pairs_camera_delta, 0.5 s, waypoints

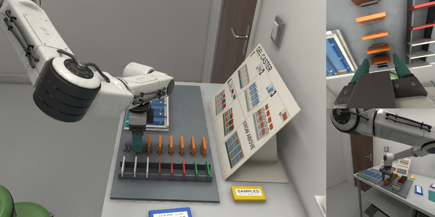R -78 99 1014, -5 82 57, 0 57 -82, 70. Base. Camera 707, 5 -82 -57

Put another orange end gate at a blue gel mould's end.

position x=+0 y=-1 z=-1 rotation rx=-0.2 ry=-0.4 rz=+0.0 grip=-21 | base forward=+0 left=+0 turn_left=+0.0
